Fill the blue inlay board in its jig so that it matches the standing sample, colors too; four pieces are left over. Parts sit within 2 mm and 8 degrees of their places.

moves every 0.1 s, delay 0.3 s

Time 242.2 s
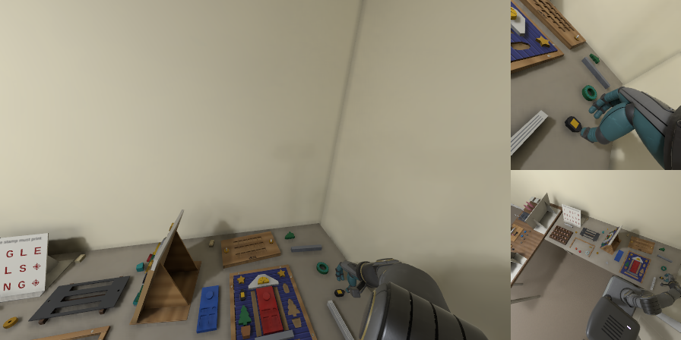C523 R577644347500600500486500599027t513520605i520559605m506559605e540554273

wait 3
R496508499
R493515498
R493521498
R497521499
R499518500
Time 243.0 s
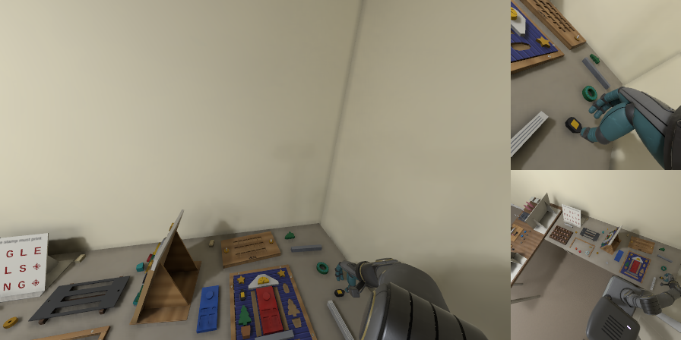C523 R576645347500600500486500599027t513520605i520559605m506559605e541554273

R500514501t500503500i500497500m500497500
R500509501t500506500i500495500m500495500
R500505501i500494500m500495500
Rt500505500i500495500m500495500
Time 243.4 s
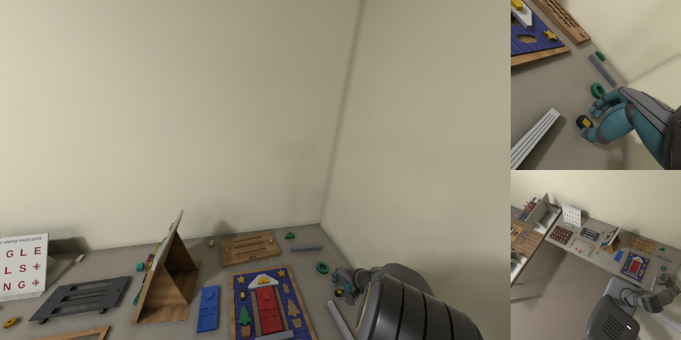C523 R574651347500600500486500599027t513520605i520559605m506559605e541554276

Rt500503499i500498499m500498499
R500500500t501509497i499495498m500496498
Rt501516494i498492497m499493497
Rt501518494i498491498m499492497
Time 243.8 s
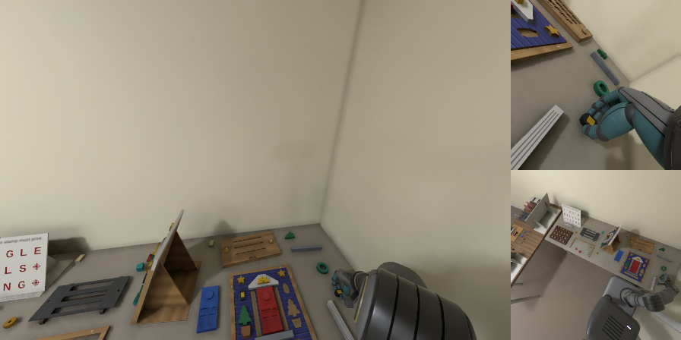C523 R574653347500600500486500599016t513525605i520553606m506554605e542555278

Ri499491497
hold
R500498501t502516494
R500486501
